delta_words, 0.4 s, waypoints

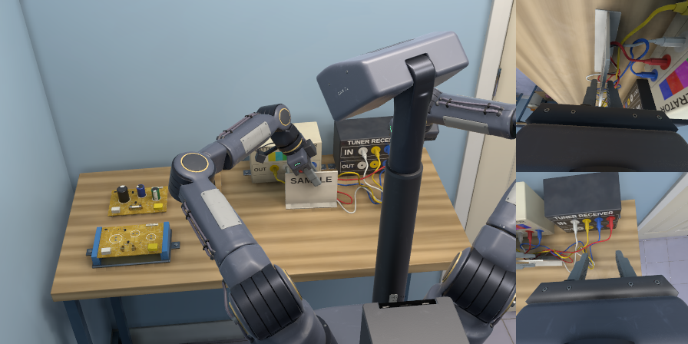R 334 977 1348, -4 85 52, 100 0 7, 50. L 108 1076 1348, 48 88 1, -1 0 100, 17. Base. Camera 1165, -3 61 79, 100 4 0

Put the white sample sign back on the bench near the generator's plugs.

R right 0 L left 13 up 22 tipaway 0 open 11 B500500500
